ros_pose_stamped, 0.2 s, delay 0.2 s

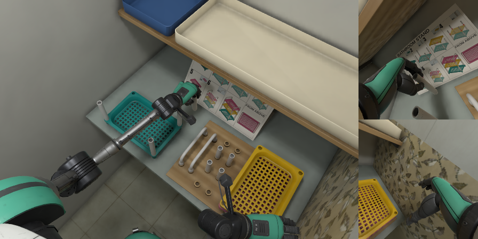R 420 -168 323, 30 -19 -94, 56 -76 33, 96, tips 15 -12 123, 21 106 124, 4 106 125, -13 107 122, -28 104 102. L 667 314 184, 42 5 -90, -90 -11 -43, 13, tips 15 -30 124, 24 -58 126, 6 -58 125, -11 -43 55, -22 -42 50. Camera 170 -72 1094, 36 34 -87, 68 -73 0
right_pose: {position: {x: 0.4203, y: -0.1678, z: 0.3229}, orientation: {x: 0.931, y: 0.319, z: 0.113, w: 0.138}}
right_gripper: {position: 0.0960}
right_thumb: {thumb_x: 0.0150, thumb_y: -0.0121, thumb_z: 0.1231}
right_index: {index_x: 0.0211, index_y: 0.1057, index_z: 0.1242}
right_middle: {middle_x: 0.0040, middle_y: 0.1064, middle_z: 0.1253}
right_ring: {ring_x: -0.0125, ring_y: 0.1067, ring_z: 0.1216}
right_little: {little_x: -0.0281, little_y: 0.1044, little_z: 0.1022}
left_pose: {position: {x: 0.6672, y: 0.3140, z: 0.1837}, orientation: {x: -0.732, y: 0.645, z: -0.144, w: 0.164}}
left_gripper: {position: 0.0133}
left_thumb: {thumb_x: 0.0145, thumb_y: -0.0301, thumb_z: 0.1244}
left_index: {index_x: 0.0244, index_y: -0.0584, index_z: 0.1255}
left_middle: {middle_x: 0.0059, middle_y: -0.0584, middle_z: 0.1250}
left_ring: {ring_x: -0.0105, ring_y: -0.0425, ring_z: 0.0555}
left_little: {little_x: -0.0221, little_y: -0.0421, little_z: 0.0505}

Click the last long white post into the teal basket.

right_pose: {position: {x: 0.4239, y: -0.1712, z: 0.3225}, orientation: {x: 0.931, y: 0.318, z: 0.114, w: 0.139}}
right_thumb: {thumb_x: 0.0149, thumb_y: -0.0120, thumb_z: 0.1231}
right_index: {index_x: 0.0211, index_y: 0.1056, index_z: 0.1242}
right_middle: {middle_x: 0.0039, middle_y: 0.1063, middle_z: 0.1253}
right_ring: {ring_x: -0.0126, ring_y: 0.1067, ring_z: 0.1216}
left_pose: {position: {x: 0.6382, y: 0.4107, z: 0.1946}, orientation: {x: -0.785, y: 0.588, z: -0.107, w: 0.161}}
left_gripper: {position: 0.0000}
left_thumb: {thumb_x: 0.0167, thumb_y: -0.0474, thumb_z: 0.1193}
left_index: {index_x: 0.0220, index_y: -0.0508, index_z: 0.1224}
left_middle: {middle_x: 0.0054, middle_y: -0.0514, middle_z: 0.1222}
left_ring: {ring_x: -0.0108, ring_y: -0.0428, ring_z: 0.0552}
left_little: {little_x: -0.0217, little_y: -0.0421, little_z: 0.0505}
